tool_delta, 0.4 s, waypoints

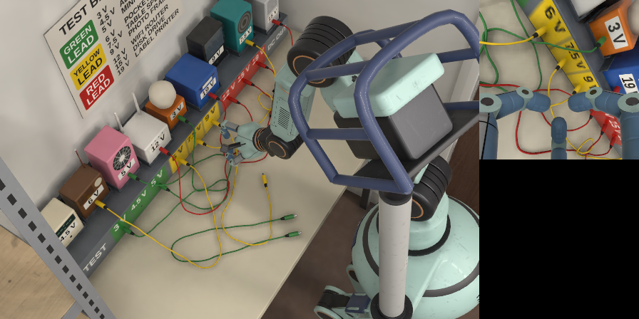R -125 1423 955, -59 68 45, 26 -37 89, 23, tips 0 -19 133, 17 10 133, -17 9 132. Base. Camera 1541, -6 84 53, 100 7 0

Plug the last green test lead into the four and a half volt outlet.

R499501500501499501500t500500500i500500500m500500501 B499515499
